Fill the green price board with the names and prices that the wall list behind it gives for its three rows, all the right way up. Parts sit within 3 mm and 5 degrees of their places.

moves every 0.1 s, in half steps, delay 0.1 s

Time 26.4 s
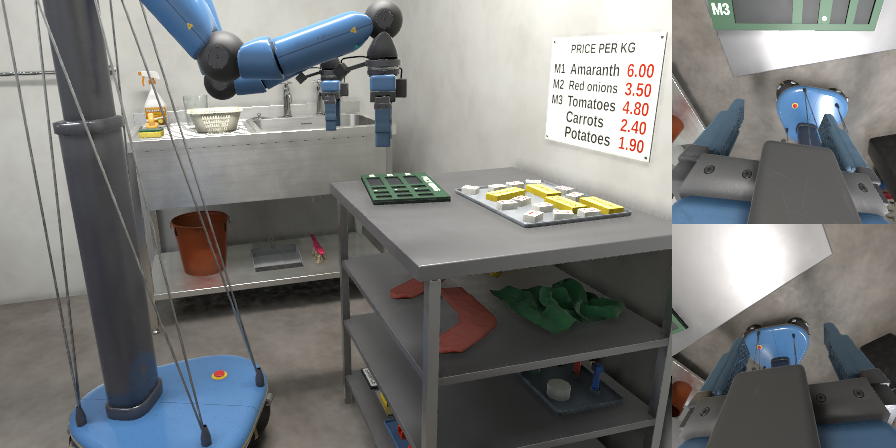C517 R523544527500600500489500401094e444499528 L496551645500600500489500401094e420516637

hold
B500499502
B501498506
B501495513
B502492520
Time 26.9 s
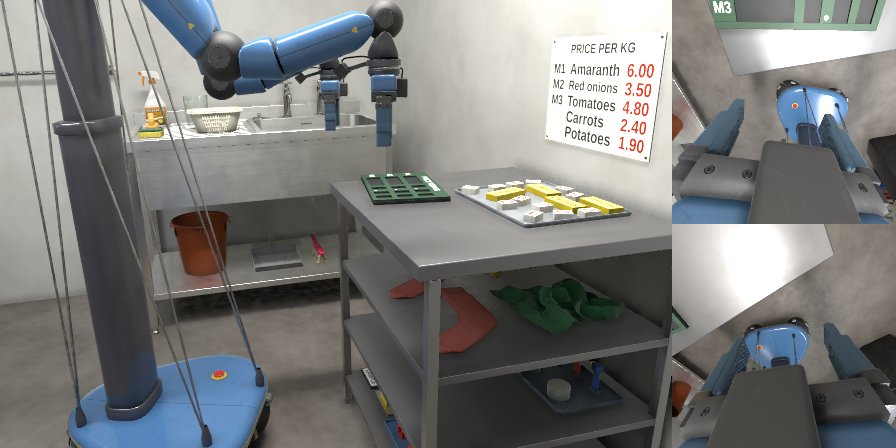C517 R524544529500600500490500400094e445499528 L495551646500600500490500400094e419516637

B502490526
R500500498 B503488532
B504486538
B505484544
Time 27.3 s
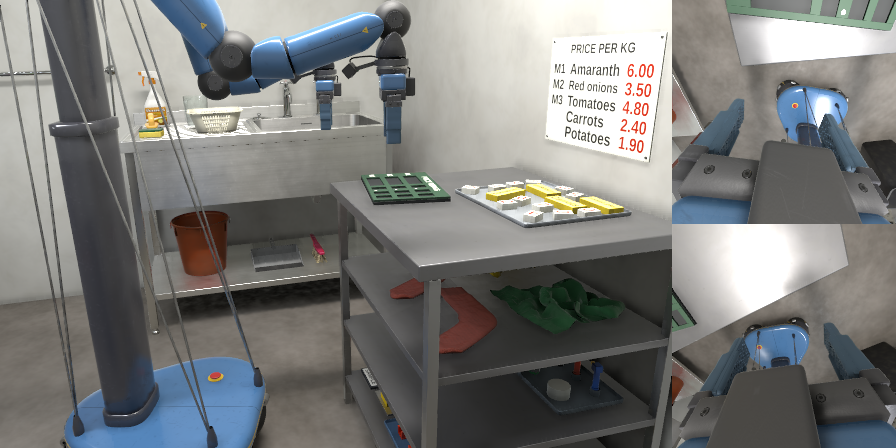C517 R529544537500600500499500400094e450499529 L490551651500600500499500400094e416516636

B505482549
B506480554
B506478559
B507476564
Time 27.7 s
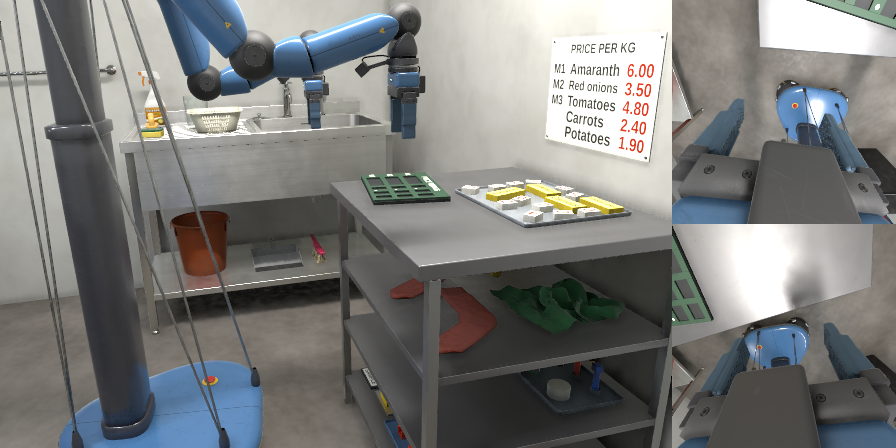C517 R536544553500600500515500401094e459499533 L480551660500600500515500401094e409516634

B507475567
B508474570
B508473574
B509472577
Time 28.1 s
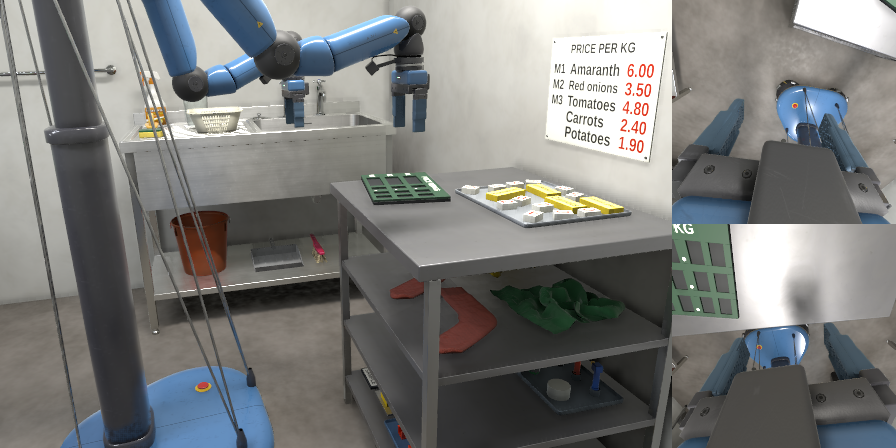C517 R542544576500600500535500406094e470499540 L464551668500600500535500406094e401516628

B509471579
B509470581
B509470582
B510470583
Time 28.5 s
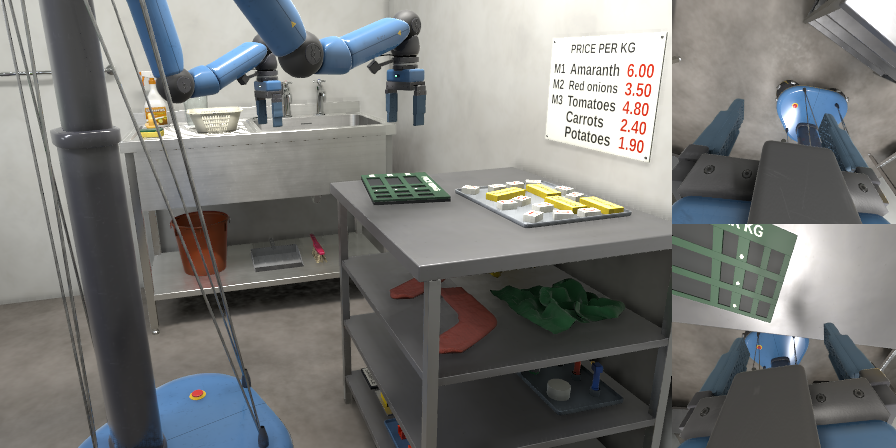C517 R542544604500600500557500418094e481499551 L444551674500600500557500418094e393516620

B510469583
B510469582
B509470581
B509471580
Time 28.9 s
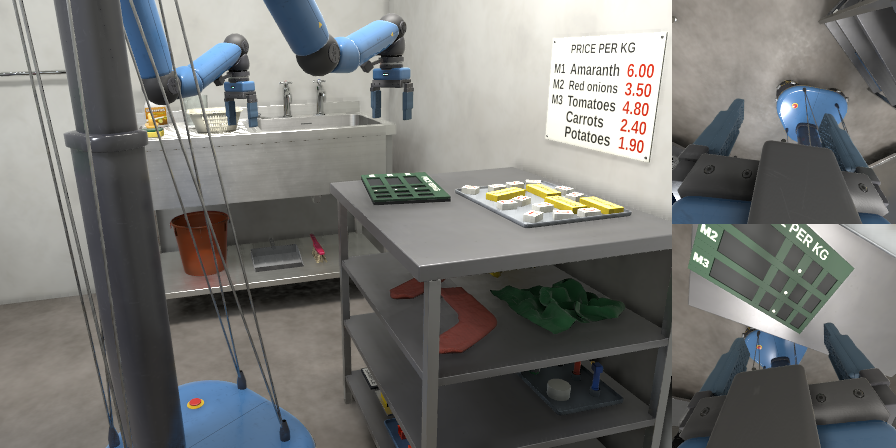C517 R535544632500600500576500435094e490499565 L422551675500600500576500435094e387516609

B509471579
B509472576
B508474573
B507475570
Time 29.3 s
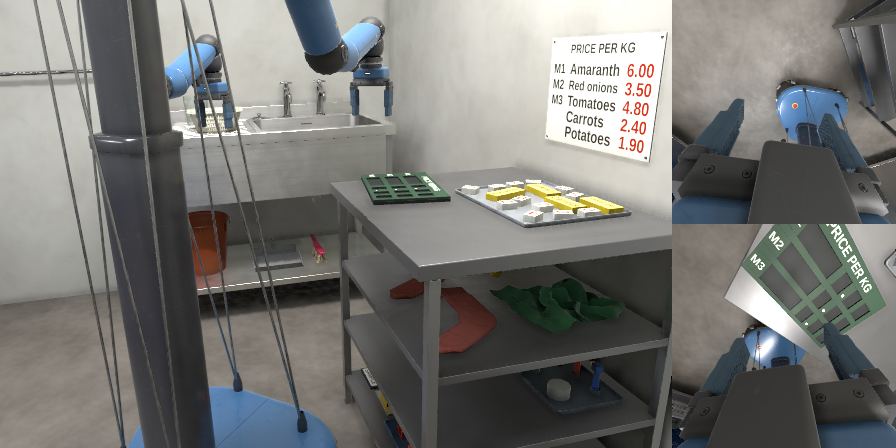C517 R522544656500600500590500456094e494499580 L402551670500600500590500456094e383516598

B507475566
B507477562
B506479557
B505481552
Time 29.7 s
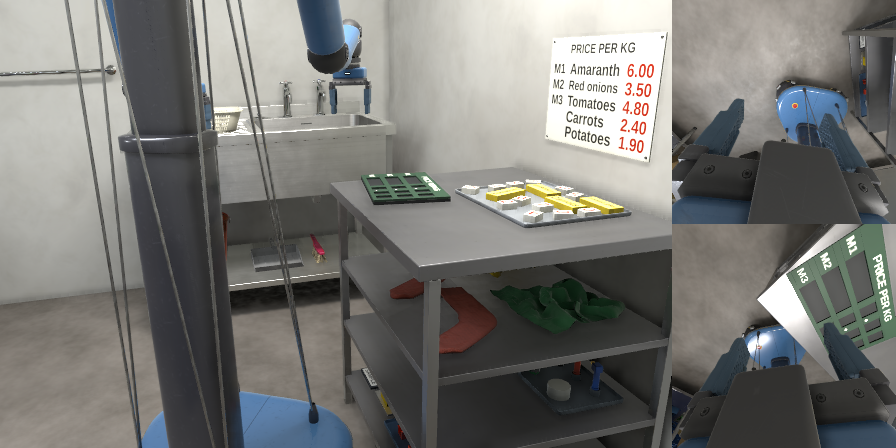C517 R509544671500600500596500472094e495499594 L389551664500600500596500472094e383516588

B505482547
B505484542
B504487536
B503489530
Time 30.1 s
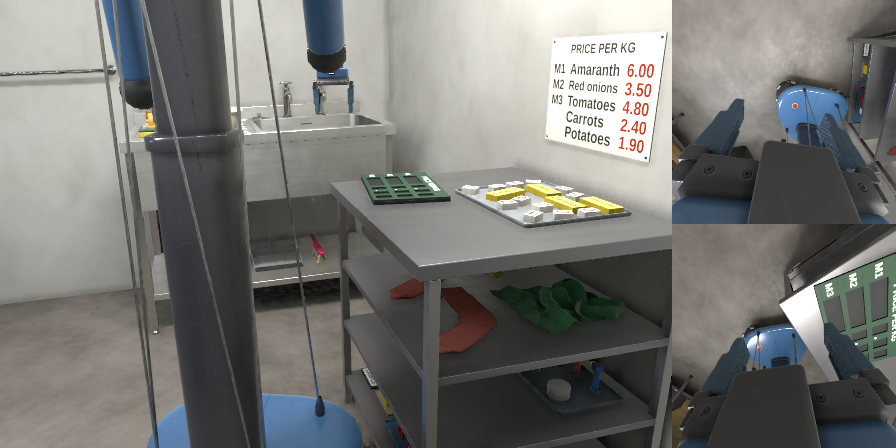C517 R495544683500600500599500488094e494499603 L377551656500600500599500488094e384516581

B502491524
B501493517
L500498498 B501496510
B500499505
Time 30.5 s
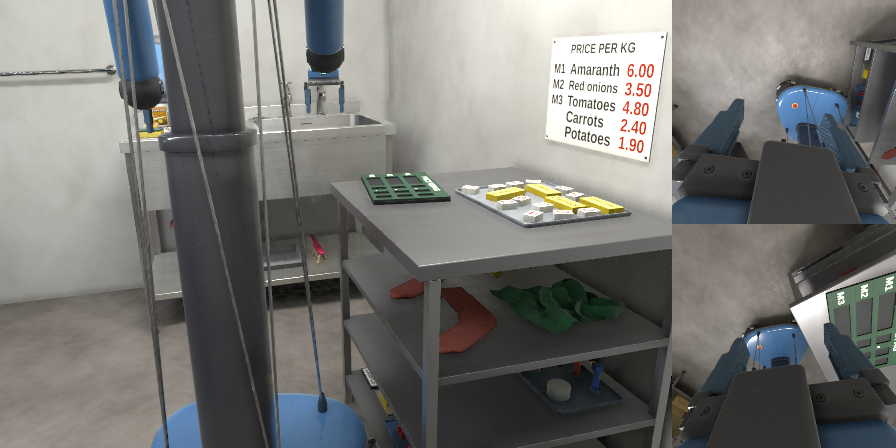C517 R489544687500600500600500495094e493499608 L373551653500600500600500495094e385516577

hold
hold
hold
hold
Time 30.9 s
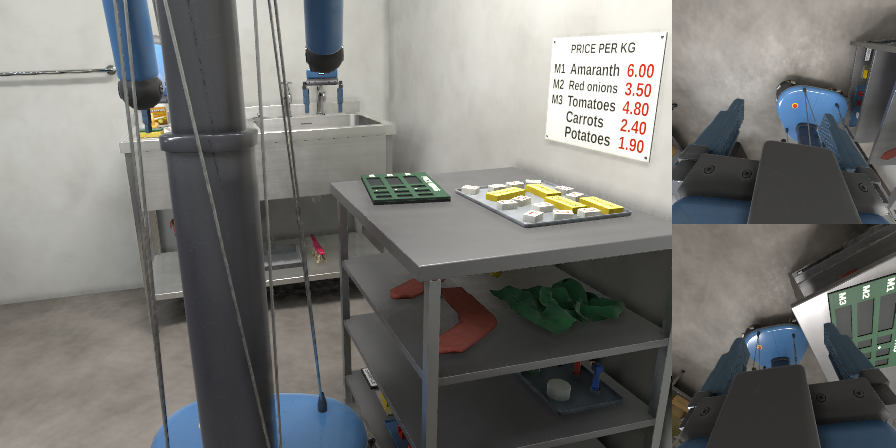C517 R488544687500600500600500495094e492499608 L372551652500600500600500495094e385516577

hold
R509500494500500500460
R517502486500500500460
R540504466500498500460
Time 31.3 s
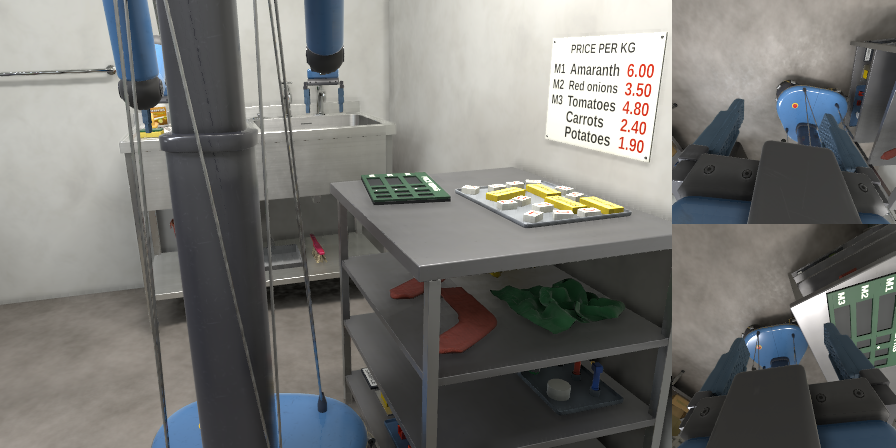C517 R489544686500600500600500495094e493500608 L373551652500600500600500495094e385516577

R562506447500496500461
R581508434500496498500
R594510425
R597510422500498498500
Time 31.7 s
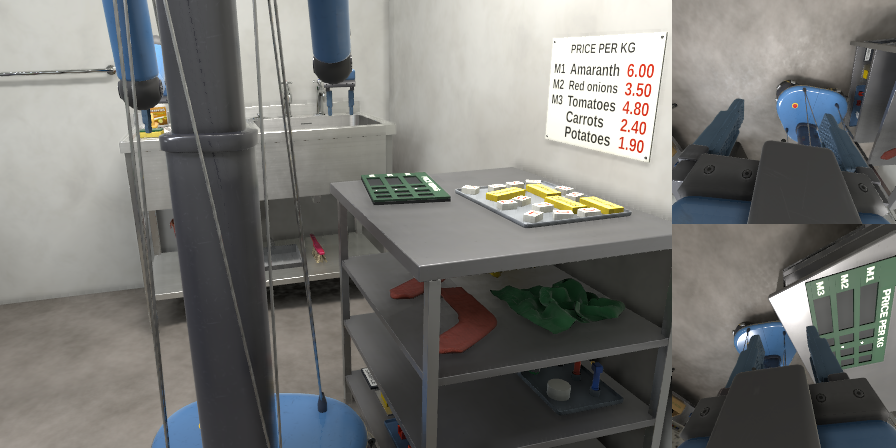C517 R504545674501600500600499498054e498506599 L372551652500600500600500495094e385516577

R595510423500496498500
R595508423500496498500
R595508423500496498500
R597508422500496498500
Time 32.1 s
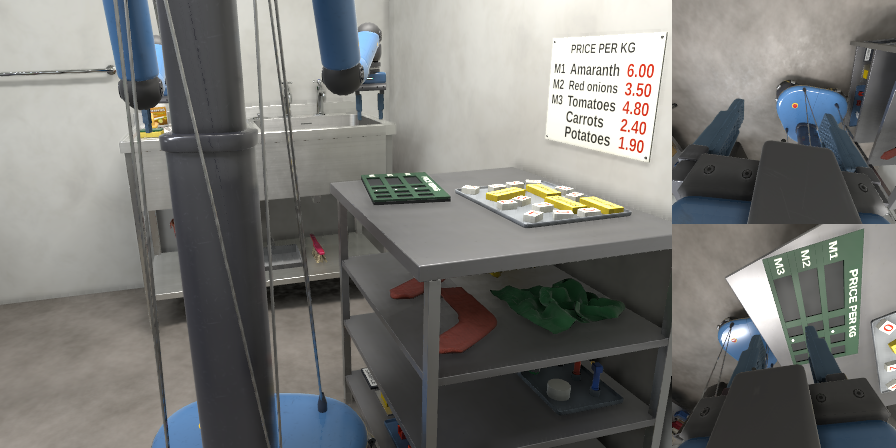C517 R526547657501600501600499500051e503512585 L373551652500600500600500495094e385516577

R597508422500496498500
R597508422497496497500
R597508422497496497500
R597506422500496498500
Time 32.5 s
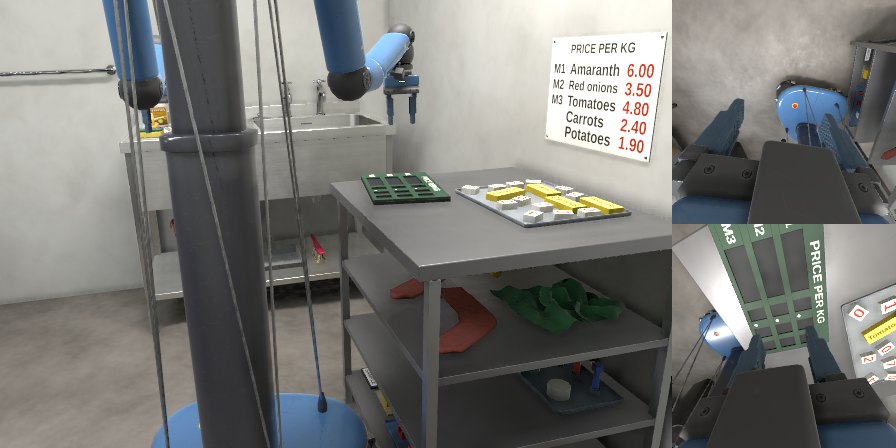C517 R547549640502600500600498504051e507514575 L373551652500600500600500495094e385516577

R597506422500496498500
R597506422500496498500
R599506422499496496500
R600504424499496496500
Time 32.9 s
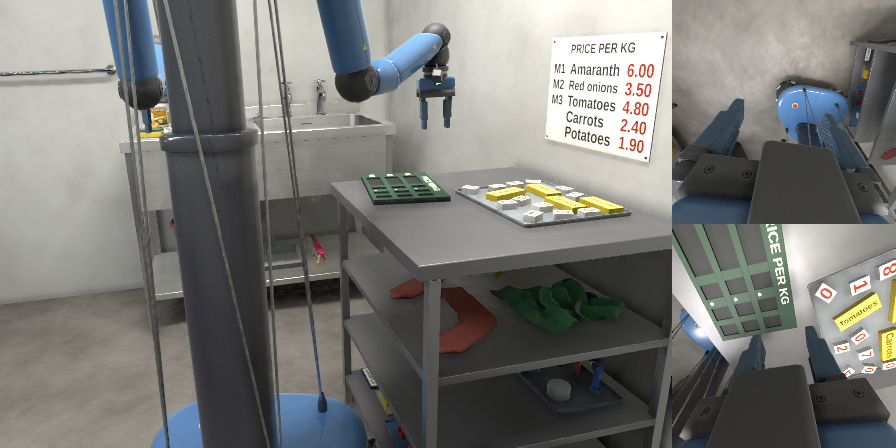C517 R569551622503600501600497507051e511515570 L373551652500600500600500495094e385516577

R600504424
R597504422500496498500
R600504424
R600502424499496496500
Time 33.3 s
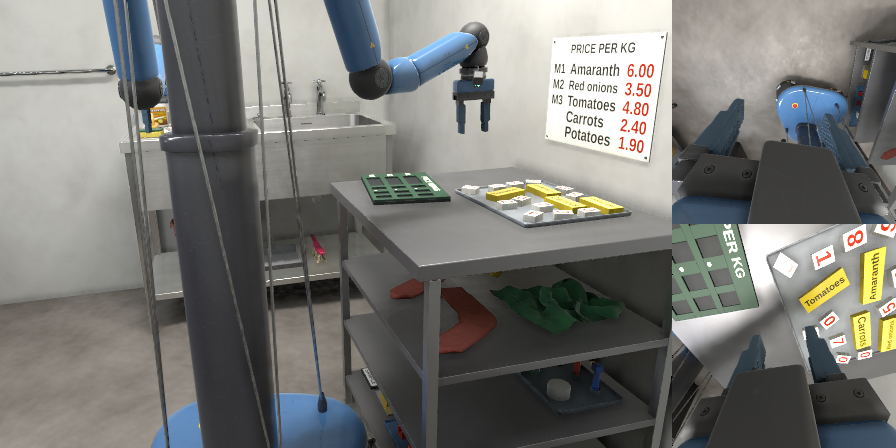C517 R590552605504600501599496510051e519513568 L373551652500600500600500495094e385516577

R599502422499496496500
R599502422500496498500
R600502424500496498500
R600500424
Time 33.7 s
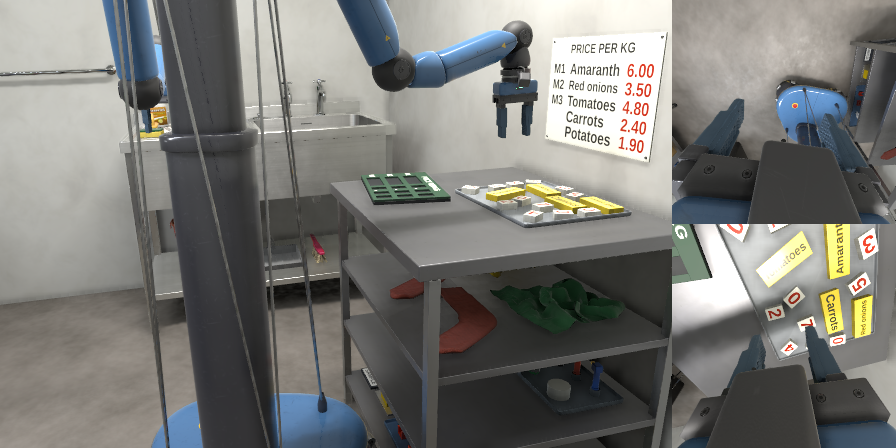C517 R612553588505600501599495513051e532509566 L373551652500600500600500495094e385516577

R600500424499496496500
R600500424
R598498424500496498500
R587496433500496498500
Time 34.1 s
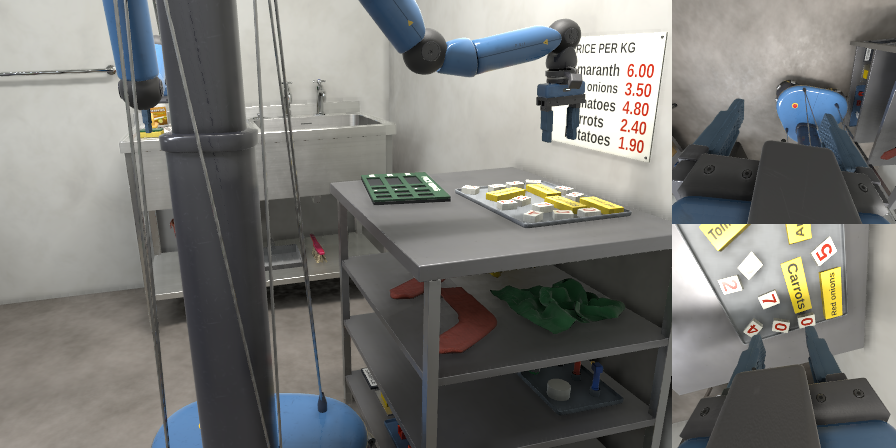C517 R633553571506600501599494515051e548500561 L373551652500600500600500495094e385516577

R572498445
R547498465500498498500
R525496482
R509496496
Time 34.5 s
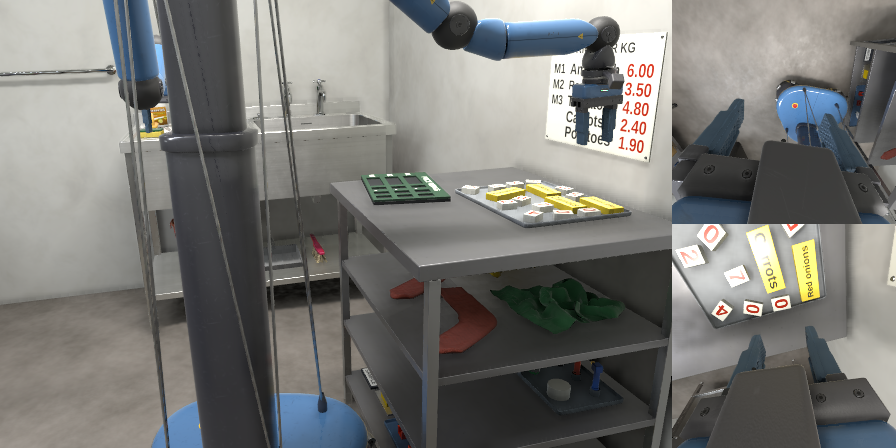C517 R647553561506600502598494518051e563487557 L373551652500600500600500495094e385516577

hold
hold
hold
R500502500
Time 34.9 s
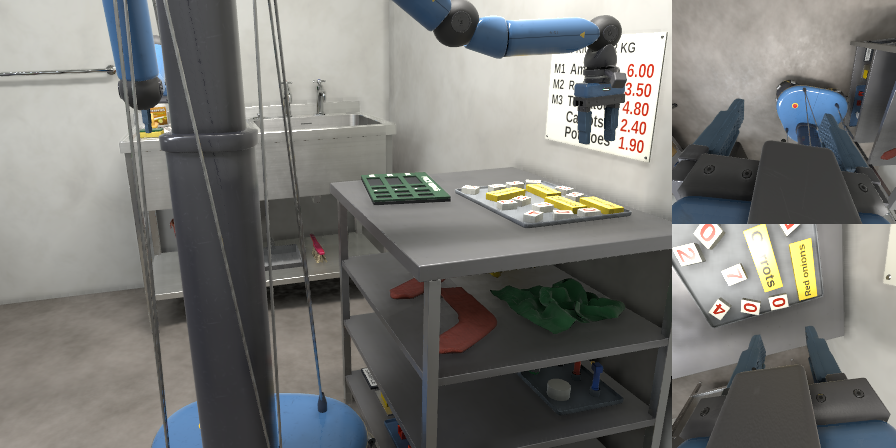C517 R647553561507600501598493518051e564486556 L372551652500600500600500495094e385516577

R500508500e498508500 L500506500e500508500
R500518500e498520500 L500518500e500520500
R500530500e500534500 L500532500e500532500
R500542500e500540500 L500542500e500540498
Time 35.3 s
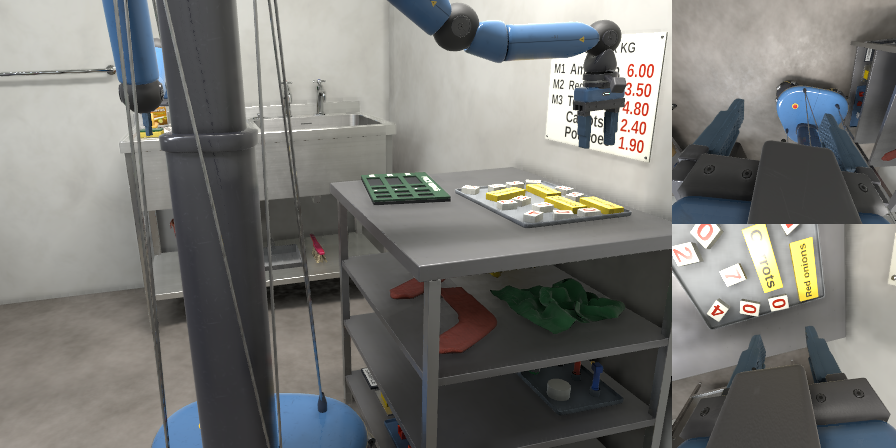C517 R647556560507600501598493518051e564488557 L373554652500600500600500495094e385518577

R500552500e500540500 L500552500e502542498
R502550500e500540500 L500550500e500542498
R502544500e500542500 L500544498e500542498
R500540500e498544500 L500540498e500542500
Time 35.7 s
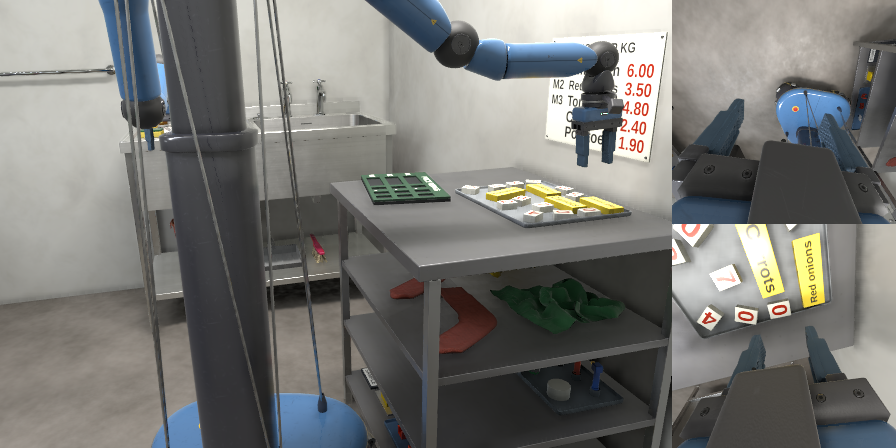C517 R648567561507600501598493518051e564497557 L373565652500600500600500495094e385527576

R498538500e498544500 L500540500e500542500
R498540500e498542500 L500542500e500540500
R500540500e500540500 L500540500e500540500
R500540500e500542500 L500538500e500540500
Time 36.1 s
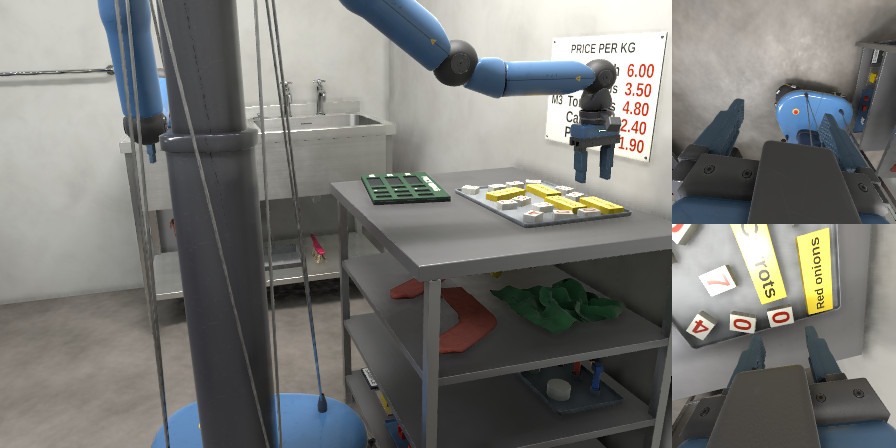C517 R647576561507600501598493518051e564507557 L373574652500600500600500495094e385536576

R500540500e498542500 L500538500e500540502
R500538498e498542500 L500538500e500540500
R500534500e498542500 L498536500e500540502
R500526500e498542500 L498526500e499540504
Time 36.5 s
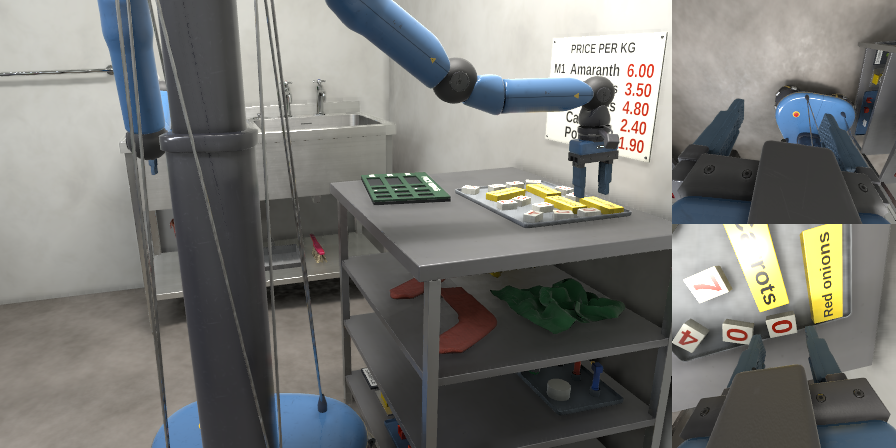C517 R647585560507600501598493518051e564516557 L373583652500600500600500495094e385545576

R500514500e498526500 L500514500e500524502
hold
hold
hold
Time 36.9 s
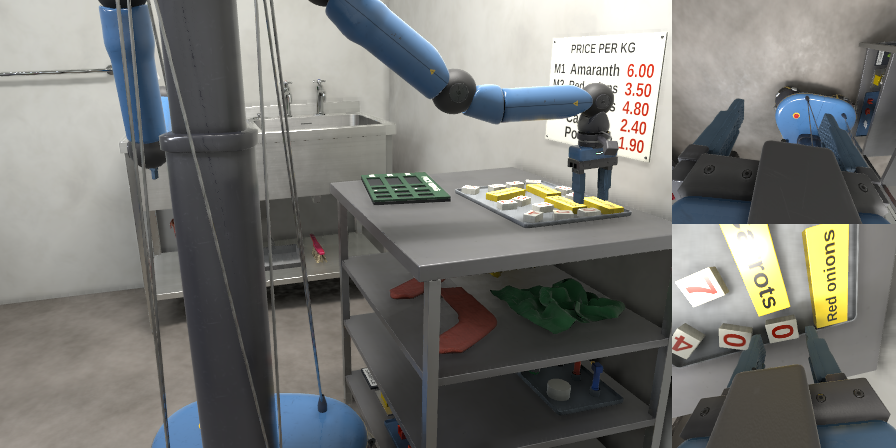C517 R647588561507600501598493518051e564522557 L373586652500600500600500495094e385551577

hold
R500502500
R500510500
R500518500
R500524500
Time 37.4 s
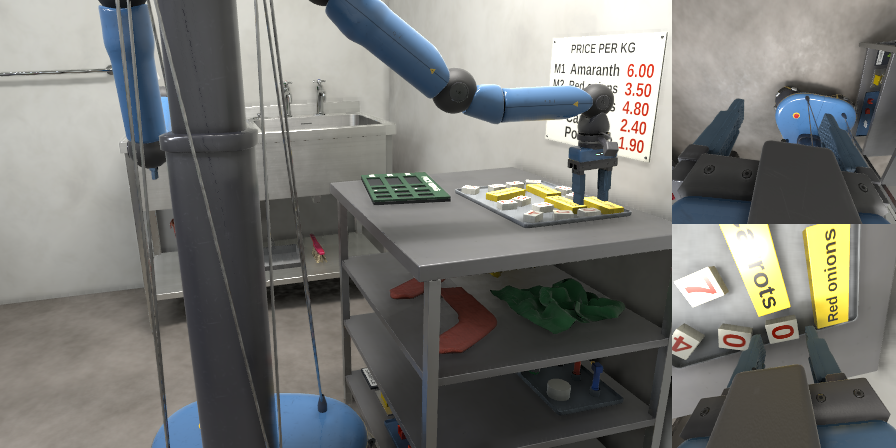C517 R647589561506600501598493518051e564521557 L373586652500600500600500495094e385551577

R498526498
R500520498
R500512500500500498481
R500506500
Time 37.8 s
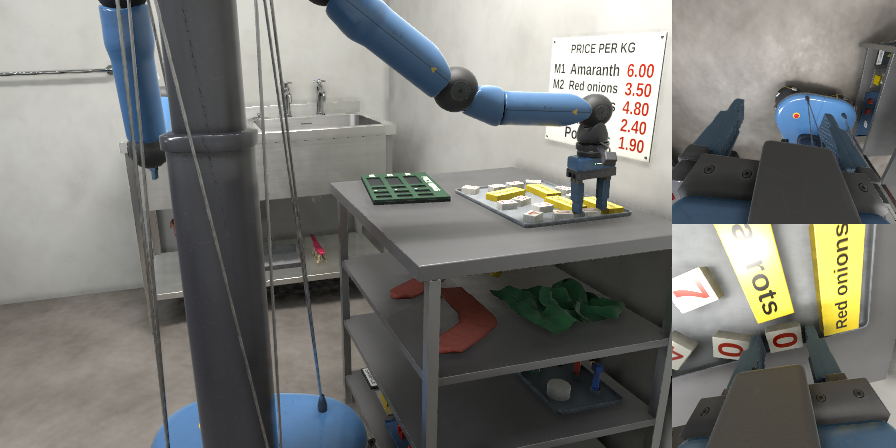C517 R647594560506600501598493518051e565520556 L373586652500600500600500495094e385551577

hold
R500500500
hold
hold
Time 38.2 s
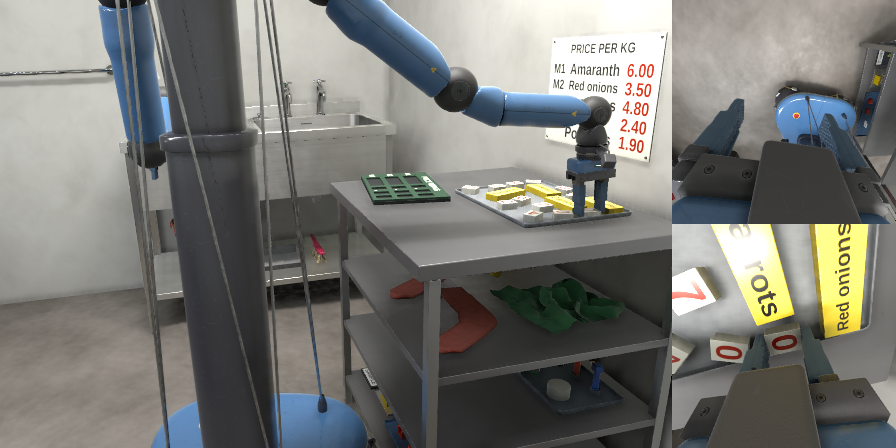C517 R647595560507600501598493518041e565521557 L373586652500600500600500495094e385551577

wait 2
R500490500
R500480500
R498468500
R495462503
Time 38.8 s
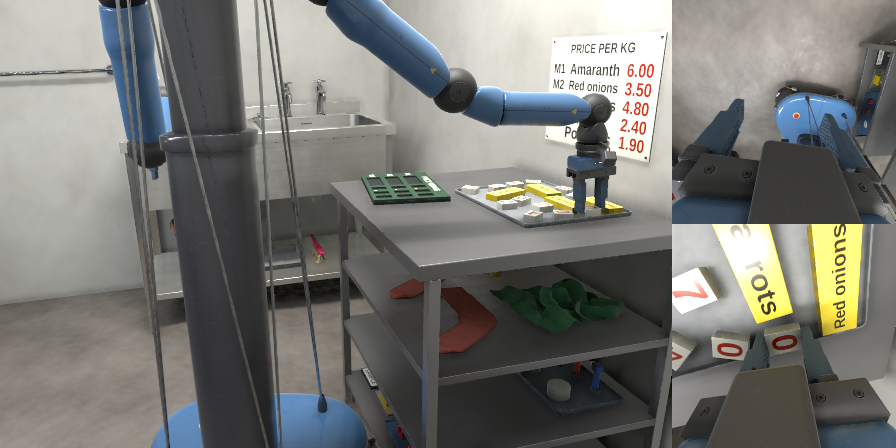C517 R647593560507600501598492518041e564521557 L373586652500600500600500495094e385551577

R481466515
R461476527
R436488545500502502500
R417496558500504502500
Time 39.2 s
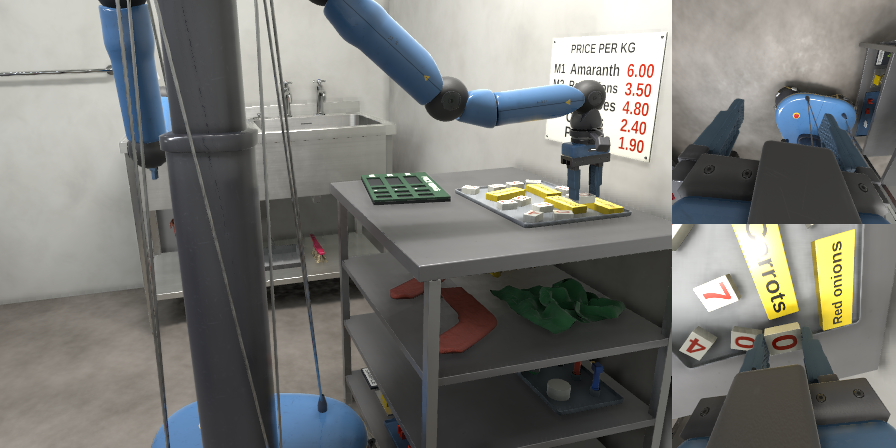C517 R644586563507600501598492518041e559527558 L373586652500600500600500495094e385551577

R404500567500504500500
R401502570500504500500
R401502570500504502500
R401502570
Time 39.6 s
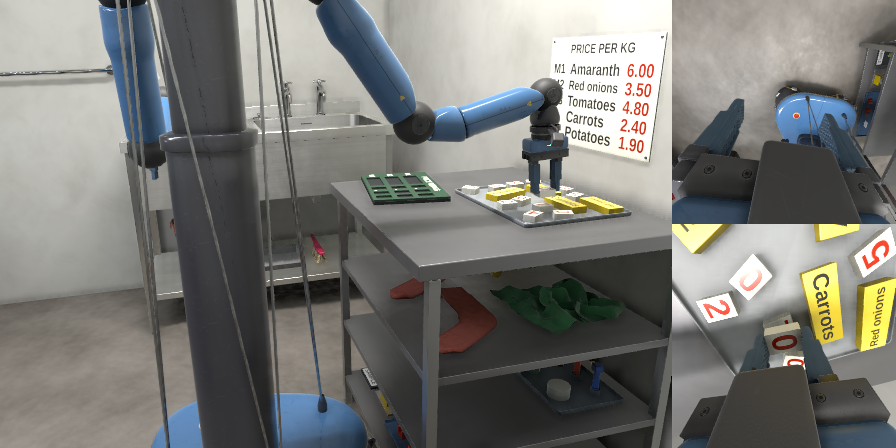C517 R623585577508600501599492514041e541540562 L373586652500600500600500495094e385551577

R401502570500502502500
R403502571500504502500
R403500571500504502500
R401500570500504502500
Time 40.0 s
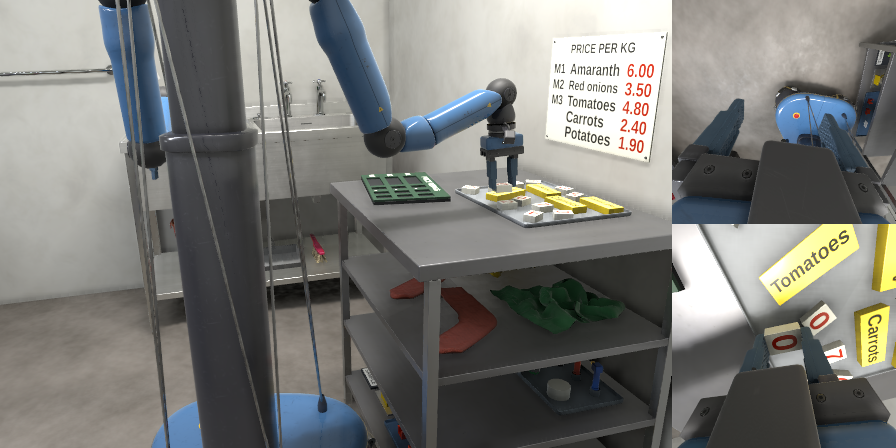C517 R601585593507600501599493512041e525547565 L373586652500600500600500495094e385551577

R401502570
R401502570500502502500
R403502569500504500500
R405504569502504500500
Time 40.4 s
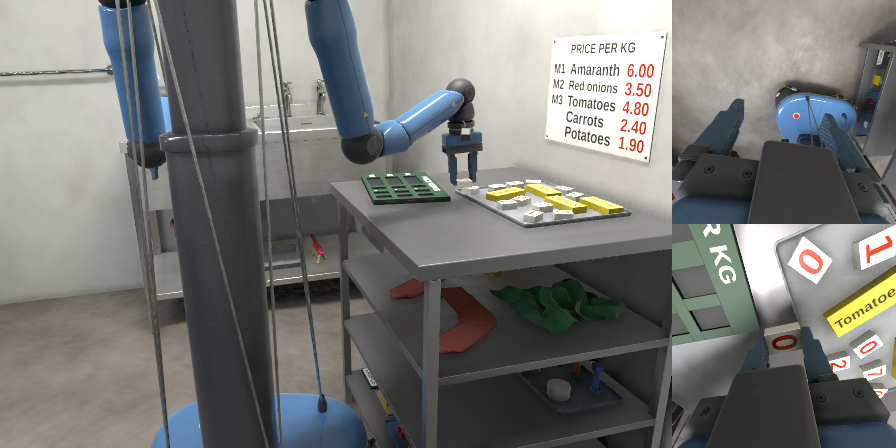C517 R579585608507600500599493510041e512550565 L373586652500600500600500495094e385551577

R414506563502504502500
R428508551
R454508533
R477508517
